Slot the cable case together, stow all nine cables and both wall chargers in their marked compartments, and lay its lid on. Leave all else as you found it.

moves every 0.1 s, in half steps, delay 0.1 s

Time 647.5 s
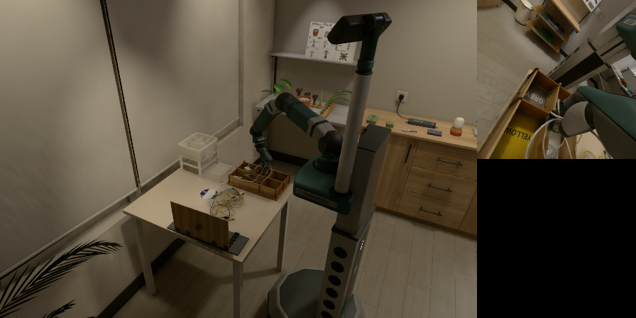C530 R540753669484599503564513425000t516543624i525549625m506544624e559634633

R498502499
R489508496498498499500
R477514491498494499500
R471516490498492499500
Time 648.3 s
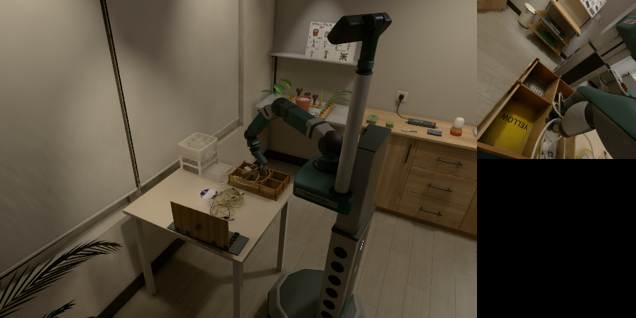C530 R533758666485599499569510428000t516543624i525549625m506544624e554640631

R495504497
hold
hold
hold
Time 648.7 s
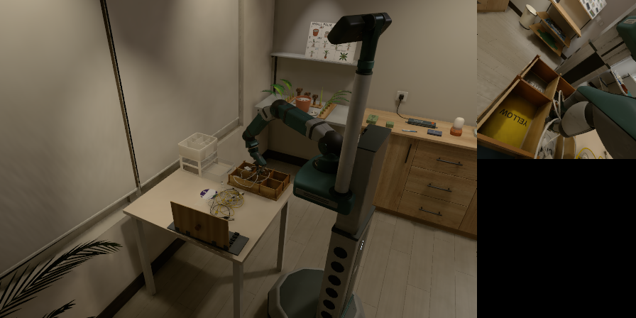C530 R531759665486599499570509429000t516543624i525549625m506544624e553642631

hold
Rt500510496i498496498m500500499
Rt499490500i501514502m502520503
Rt499468502i500533502m501533503
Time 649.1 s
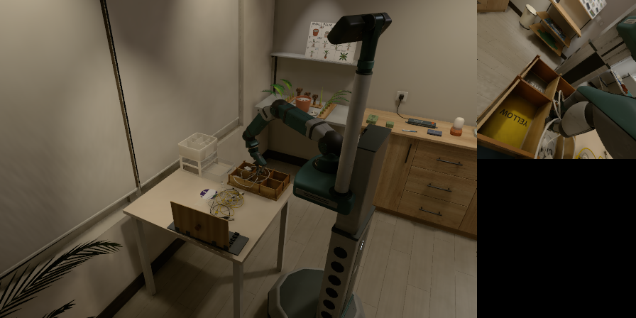C530 R531759665486599499570509429000t516543624i525549625m506546624e553642631

Rt499463501i500537501m501534502
Rt500472499i500526499m499520499
Rt500484497i499520497m499514498
Rt500490498i499507498m500508499
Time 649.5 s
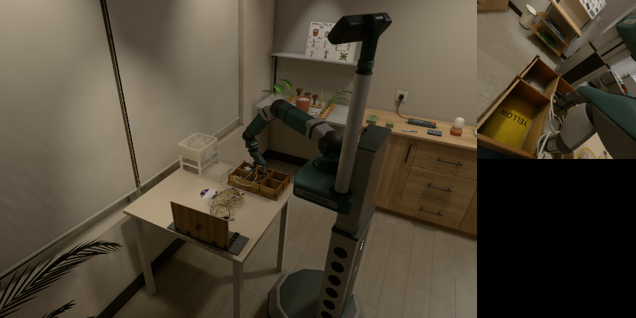C530 R531759665486599499570509429059t516509625i525585626m506581626e553642631

Rt499493499i499502500
hold
hold
Rt500501500i500499500m500499500
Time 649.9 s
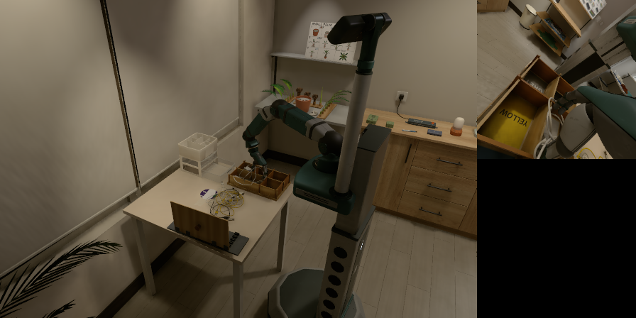C530 R531759665486599499570509429072t515502624i524589625m507588625e553642631

Rt501508501i500497500m500497500
Rt501513501i500494500m500494499
Rt500502501i500501500m500501500
hold
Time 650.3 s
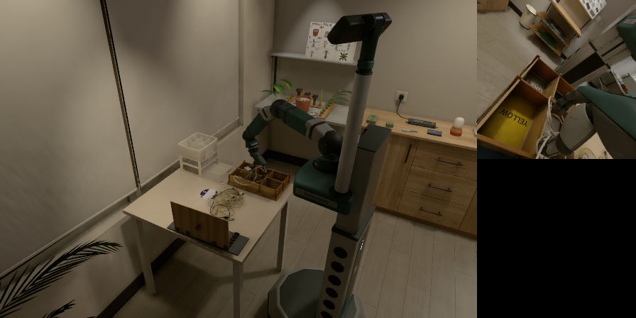C530 R531759665486599499570509429059t516511625i524585625m507584625e553642631

Ri500503500
hold
Rt500498499m500501500
hold
Rt500498499
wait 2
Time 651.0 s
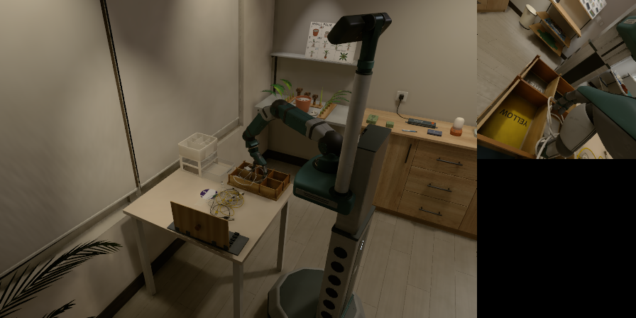C530 R531759665486599499570509429068t515505624i524588625m507588625e553642631

R500498500
R500494500
R500486500t501499501
R500480500
R499470502
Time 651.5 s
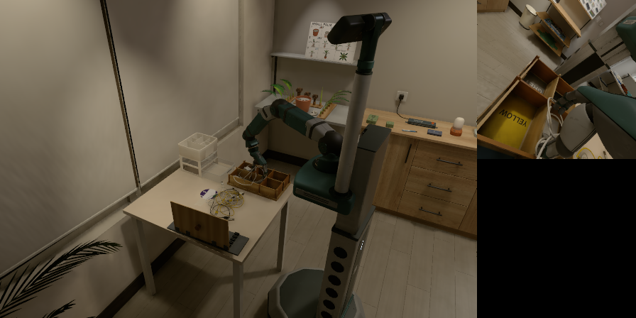C530 R531757665486599499570509429068t515505624i524588625m507588625e553640630

R499460502t500501500
R500450500
R500442500
R500454500
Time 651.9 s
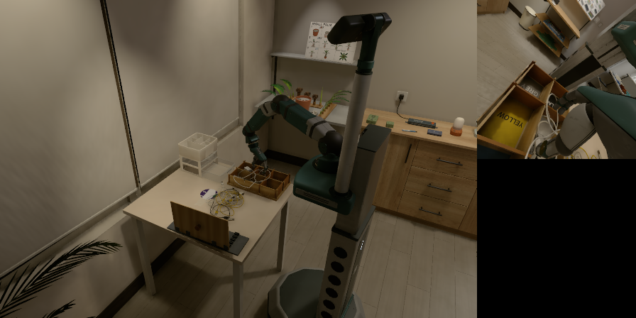C530 R531750665485599499570510429068t516505625i524588625m507588625e554635630

R500478500
hold
R500500500
Ri500499500m500499500
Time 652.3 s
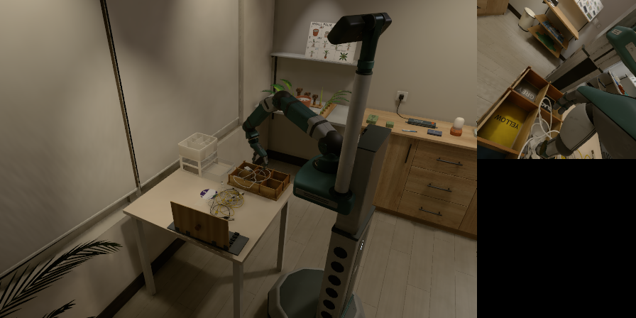C530 R531744665486599499570509429067t515505625i524588625m507588625e555630629

R502478501499490506500t500511500i500488500m500488500
R502446504497478517500
R504438509495456532500t500511500i500489500m500488500
R509460512493430547500t500510500i500489500m500488500
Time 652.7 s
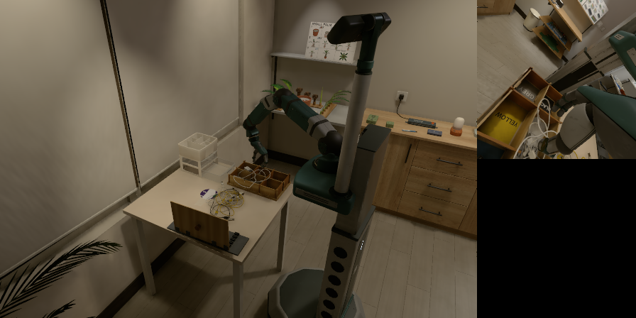C530 R531737666478597496576515437048t516515625i524577626m507577626e558622627

R509484517494410554500t500510500i500495500m500495500
R508496518497402554500t500505500i500494500m500495500
R503498518500400548500t500504500
R502500517504398544500t500502499m500497499
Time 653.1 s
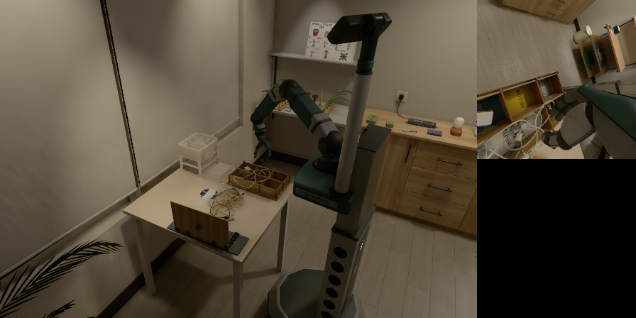C530 R532733668456586474590541482031t516524625i524570626m507569626e563616627

R499500518507396539500t500508498i500496499m500495498
R498500515510396534500t499501500i500500499m499500500
R496500514512394530500i500501500m500501501
R495500513515392525500
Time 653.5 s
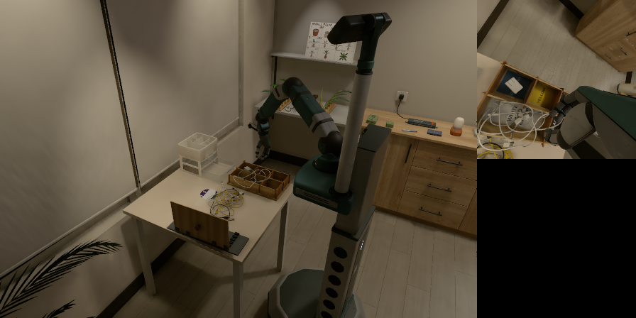C530 R532733670463575445564563544021t515529624i524565625m506565624e566613627

R496500511517392522500t500499500
R495498509519392516500
R494498506521392512500
R494498506523392509500
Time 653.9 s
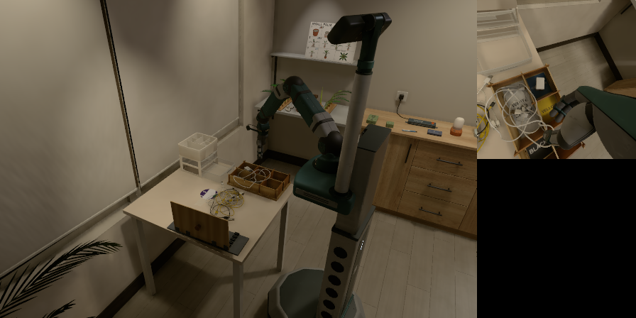C530 R533733672498579439504561579026t515526624i524567625m507567626e566612626

R496500502519418504500
R497500501509460501500
hold
R500500500500500500500
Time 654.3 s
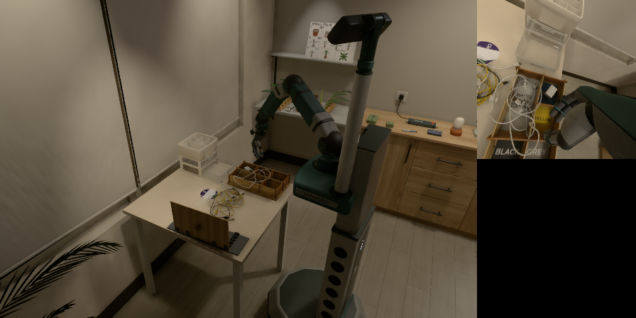C530 R533733674525586455458551575026t515526624i524567625m507567626e566610624

hold
Rt506503500i501506501m500502500
Rt531517496i502527500m500517504
Rt548536483i503550491m500539503
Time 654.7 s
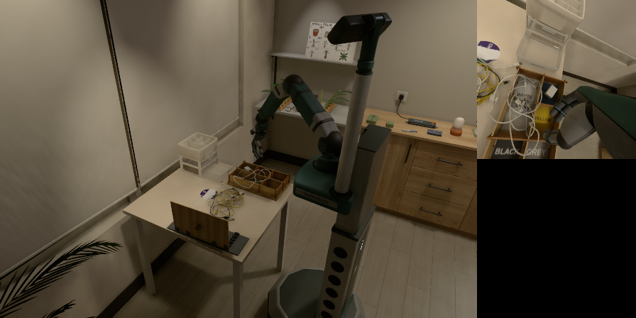C530 R533733674525586455457551574027t519528624i524572626m507569626e566610624

Rt543551467i501557479m499566488
Rt515557457i500541478m498561478
Rt494544465i499521485
Rt487525481i500510492
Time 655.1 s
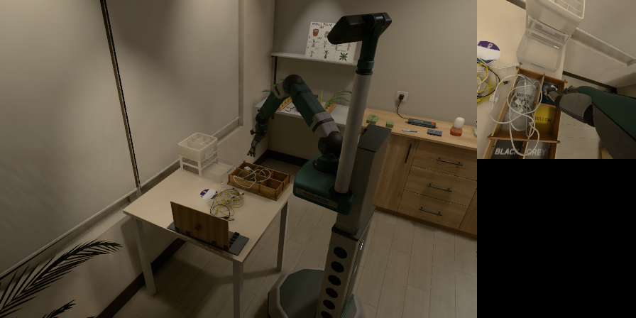C530 R533733674525586455458551575031t567594581i526635605m505644611e566610624

Rt494507495i500497502m499505495
Rt497495507i498453517m499474515
Rt497483517i495412497m500418511
Rt487473522i495418459m501398471
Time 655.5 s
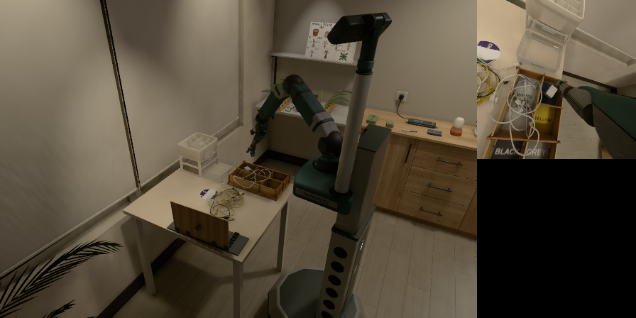C530 R533733674525586455458551575000t558595584i523586618m504611625e566610624

Rt478473518i498456446m501428443
Rt481480511i499491465
Rt489490504m500497481
Rt496495501m500500493
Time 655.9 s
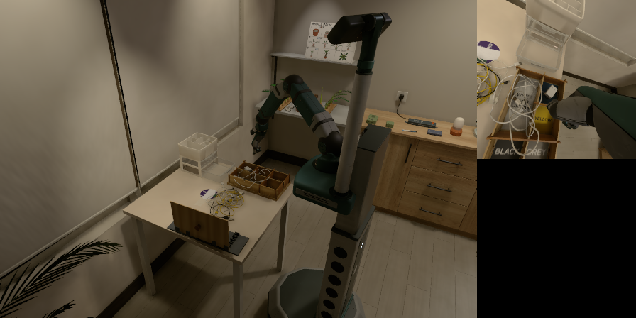C530 R533733674525586455457551575000t536568602i521542565m505539569e566610624

Rt499497500i500500499m500501495
R491508488511488504500t499498500m500501496
R478522466530472513500
R469534450543462518500
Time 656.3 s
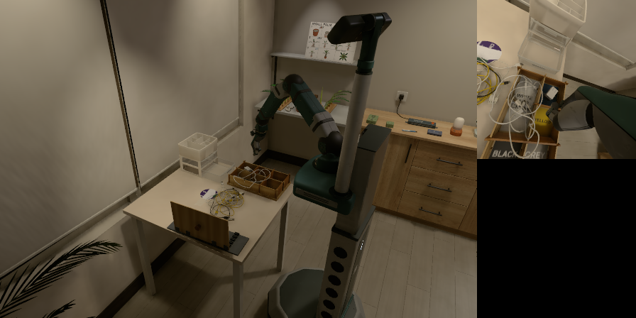C530 R531736671525590465449543574000t535565602i520542564m505540564e565608622

R466538443546460520500
R467538446549460519500
R467540446549460519500
R474530457539470513500
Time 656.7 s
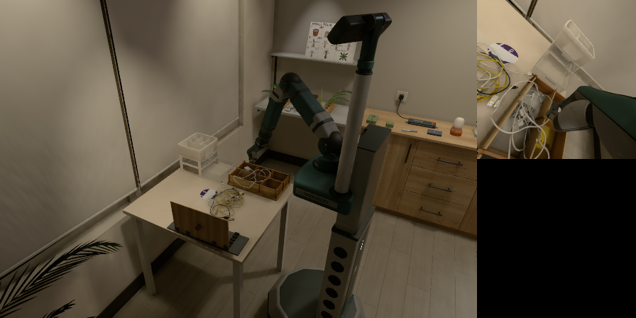C530 R525743663518598499427514567000t535565602i520542564m505540564e561606618

R486514476519486507500
R495504493505496503500
hold
hold
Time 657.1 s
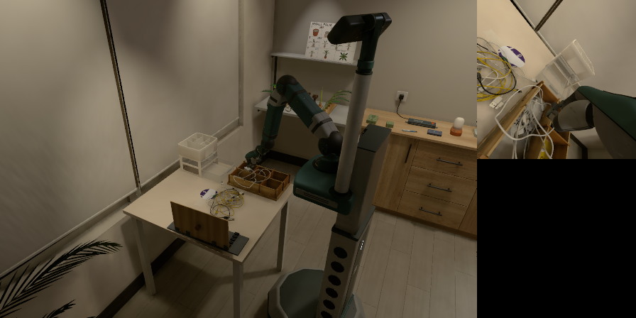C530 R522745660513598514420502560000t535565602i520542564m505540564e557608617

R507512500499504502500
R521532496496510502500
R525546496496510502500
R520552498498508503500
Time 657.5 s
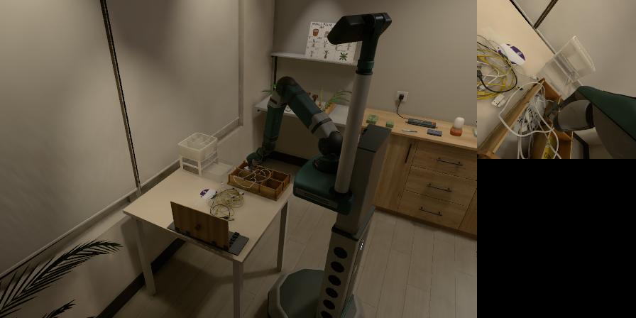C530 R525751659512599511423502564000t535565602i520542564m505540564e557612620

R512550500
R504550500
R500548500
R497548501
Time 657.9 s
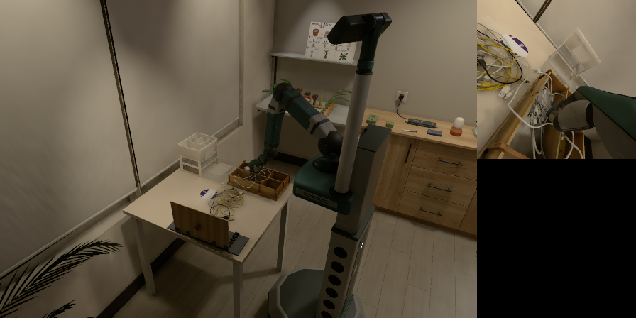C530 R527760659512599511424501565000t535565602i520542564m505540564e555619623

R497548501
R496548500
R496548500
R497548501
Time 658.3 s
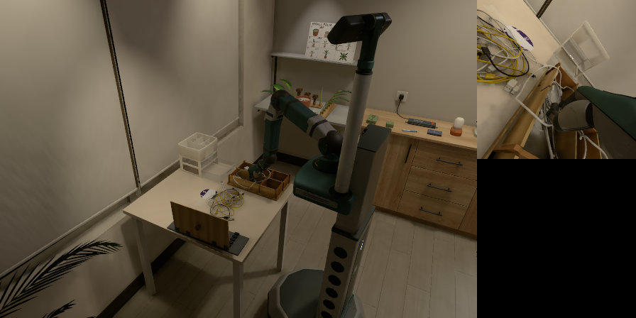C530 R526771659511599511424501565000t535565602i520542564m505540564e552631627

R497536501
hold
R500504500
hold
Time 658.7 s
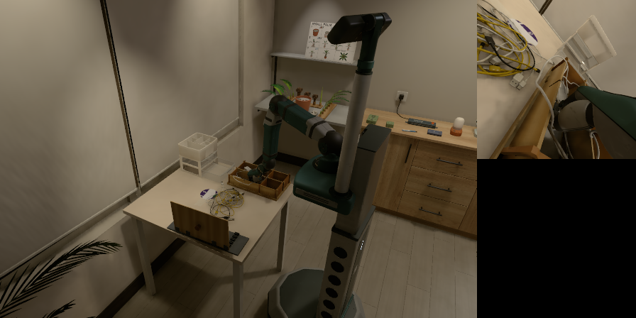C530 R525776659511599511424501565000t535565602i520542564m505540564e551636628

hold
hold
hold
R501494505
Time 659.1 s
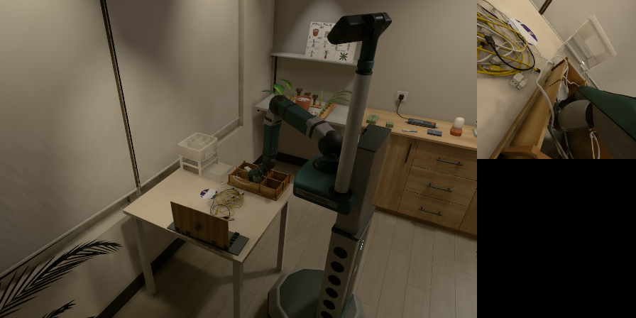C530 R526776659511599511424501565000t535565602i520542564m505540564e551636628

R501488510500502500500
R500472507
R500456500
R500446496
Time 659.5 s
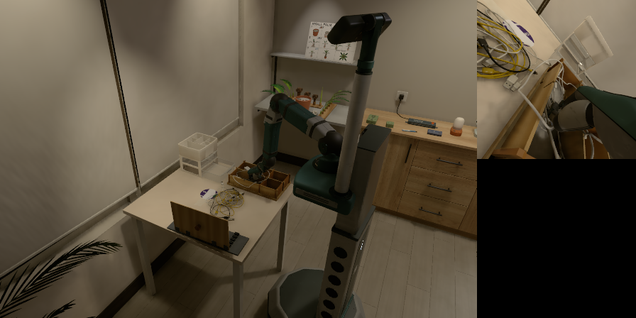C530 R526772660511599511425501566000t535565602i520542564m505540564e552633628

R500444496
R500444496
R499448495498498499500
R500468496
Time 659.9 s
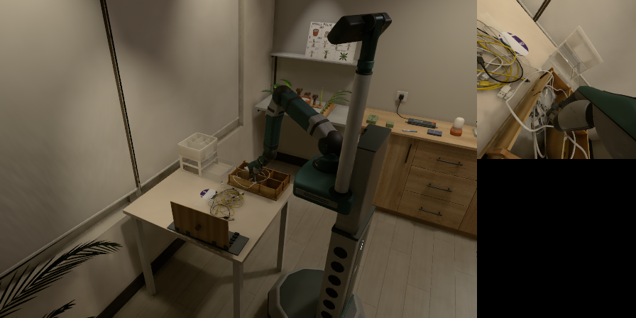C530 R525759659511599511424501565000t535565602i520542564m505540564e554620623

R500488500
R502500501500500500500
hold
hold
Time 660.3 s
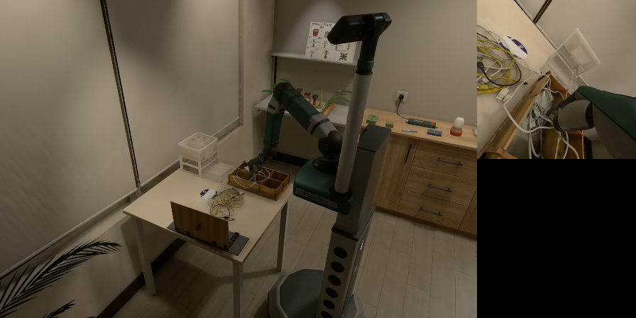C530 R526758659511599511424501565000t535565602i520542564m505540564e555619623

R500468500
R499436502
R501418505494504499500
R507422516485510494500
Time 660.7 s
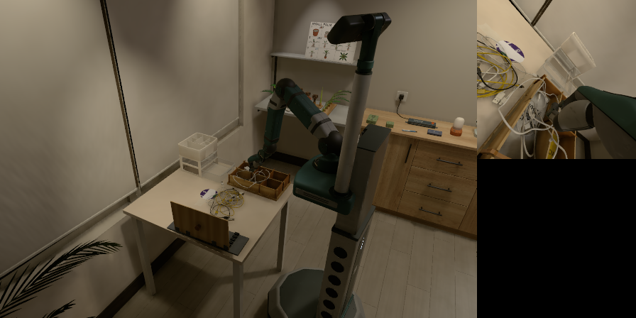C530 R526750659511599511424502565000t535565602i520542564m505540564e557613621

R515436541464524486500
R523452564448536479500
R528460574437546473500
R530466571440546472500
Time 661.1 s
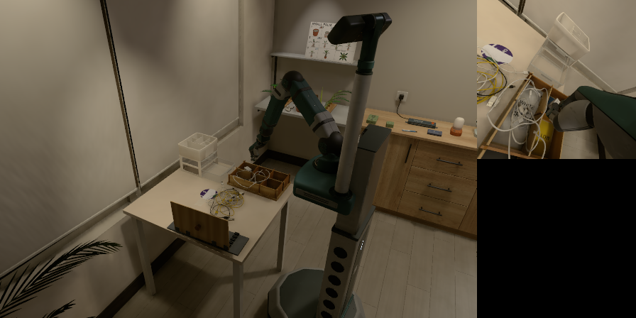C530 R530736669523594474444534575000t535565602i520542564m505540564e565605620

R521478547460530481500
R510492519
hold
hold
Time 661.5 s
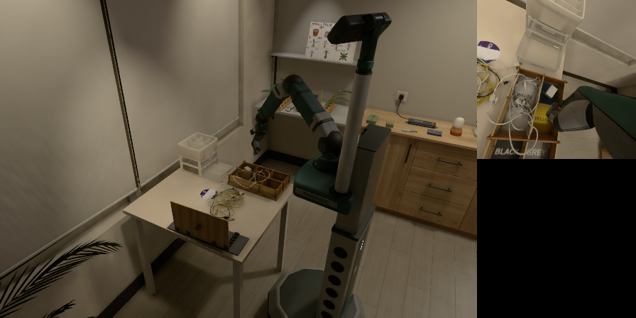C530 R533733674526586455457552574000t535565602i520542564m505540564e565610624

R502500501
Rt499494506i500494511m500499504
Rt498476518i500499539m500500522
Rt490452523i502528558m500526552
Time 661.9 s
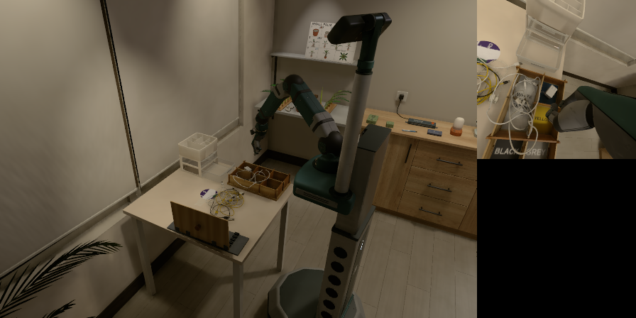C530 R533733674526586455457551574000t535556610i520535578m505538572e566610624

Rt484439515i505567547m501559554
Rt487449504i503562521m501557534
Rt489469497i501534501
Rt494486497i500510498m501519500
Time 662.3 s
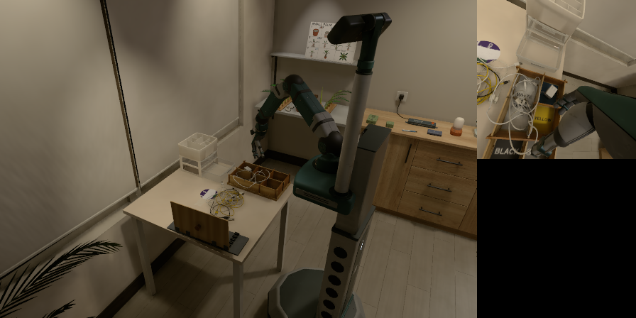C530 R533733674526586455457551574090t519493625i524602626m506596626e566610624

Ri500504499
Rm500507499
hold
R490508490501516503500t500515501i500489500m500490499
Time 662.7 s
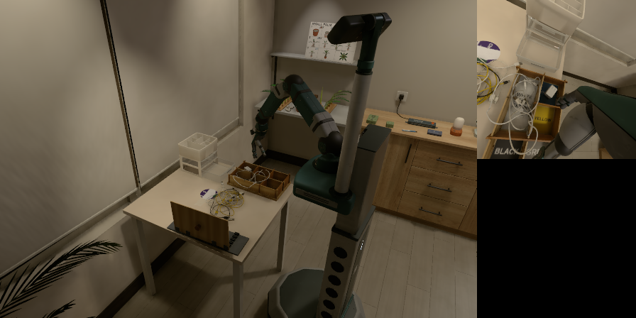C530 R533733674526586455457551574096t515488623i524604625m506606625e566610624

R468522468502546508500t500517502i500488501m500488500
R451536446502572513500t500515501i500489500m500488500
R444540437500580516500t500512500i500490500m500488500
R445540436499580518500t500512500i500490500m500488500
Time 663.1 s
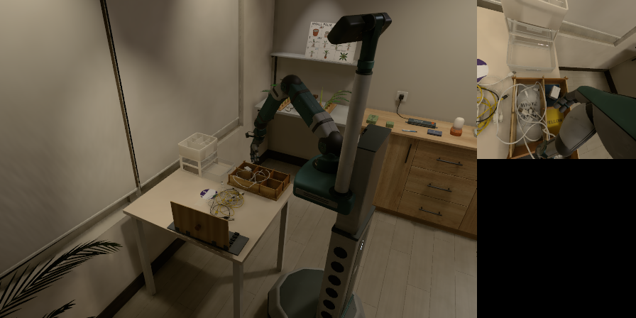C530 R525738666503587451483549585072t516505625i524591626m506593625e563609622

R445540436498580520500t500513500i500490500m500488500
R448544438496572519500t500511500i500489500m500488500
R452548444495558516500t500509500i500489500m500488500
R459552455497540512500t500509500i500488500m500488500
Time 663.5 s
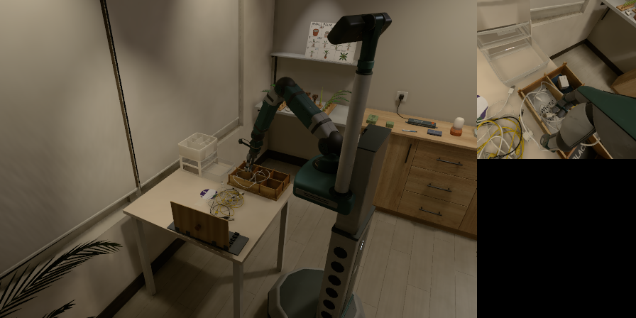C530 R513747654467584457522551583042t515520625i524577626m506577625e556611618

R470556469t500500499i500498500m500499500
R482548483501504503500t500507498i500495499m500497499
R492526493t500501500m500499500
Rt500507499i500494499m500495499
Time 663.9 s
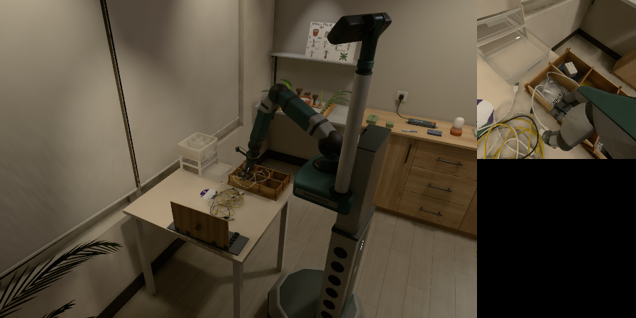C530 R507757648458582461530553579027t516526624i524569625m506569624e549618618

Rt501510498i499494499m500495499
Rt501513496i499493498m500493498
Rt501510497i499494499
Rt499492503i501504502m500502502
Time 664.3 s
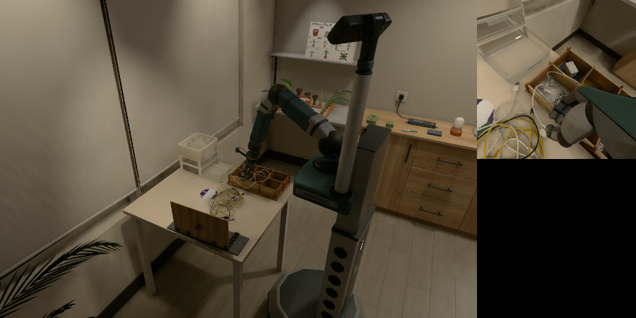C530 R507757648458582461529553580007t517539621i523560623m506562623e548619618

Ri501506502
Rt499490503
hold
hold
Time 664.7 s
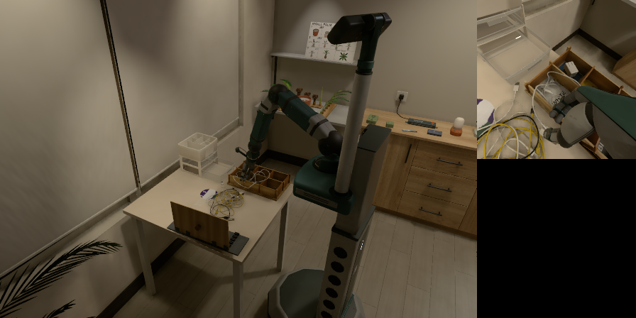C530 R507757648458582461529553580023t515528625i524566625m506565625e548619618

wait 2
R497480498502478497500
R494462494507454492500
R492466491510430487500
R491484488514412485500
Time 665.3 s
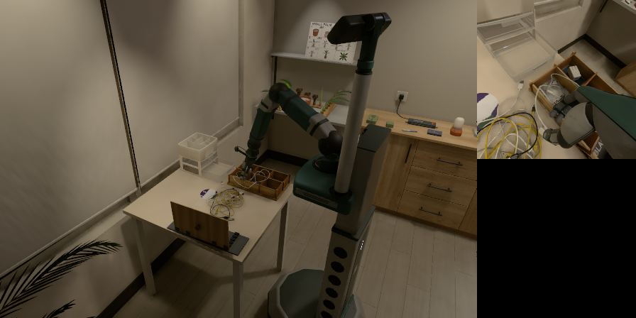C530 R507753647470585456514550586023t515528625i524566625m506565625e549615616

R487494486514402485500
R488498484515398483500
R488500481514398485500
R490502478514398485500
